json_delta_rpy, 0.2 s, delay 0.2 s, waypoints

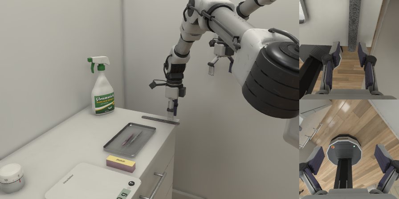R 660 -98 199, 0 0 -100, 0 -100 0, 96. L 652 139 45, 0 1 -100, 71 -71 -1, 37. Camera -212 604 511, 85 -36 -38, -38 -93 1

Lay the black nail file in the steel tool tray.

{"right": {"position": {"x": -0.1, "y": 0.0, "z": 0.0}, "rotation": {"roll": 0.0, "pitch": -0.1, "yaw": 0.0}}, "left": {"position": {"x": 1.8, "y": -11.7, "z": -18.3}, "rotation": {"roll": -0.6, "pitch": -0.2, "yaw": 0.0}}}
